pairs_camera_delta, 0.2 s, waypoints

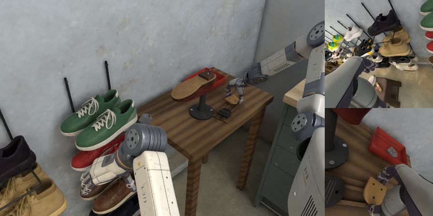R 353 -47 1465, 2 79 61, -53 -51 68, 53, tips 15 13 124, 24 81 125, 6 81 125, -10 41 58, -21 40 53. L -135 207 787, 1 78 62, 99 7 -10, 96, tips 15 12 123, 21 -106 124, 4 -106 125, -13 -107 122, -28 -104 102. Base. Camera 917, -1 -78 -62

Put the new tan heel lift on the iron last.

R: position x=+0 y=+0 z=+0 rotation rx=-0.4 ry=-0.2 rz=+0.3 grip=-14 thumb thumb_x=+0 thumb_y=+12 thumb_z=-1 index index_x=-1 index_y=-6 index_z=+0 middle middle_x=+0 middle_y=-6 middle_z=-1 ring ring_x=+0 ring_y=+1 ring_z=-2 little little_x=+0 little_y=+1 little_z=-2 | L: position x=+0 y=+0 z=-1 | base forward=+0 left=+0 turn_left=+0.1
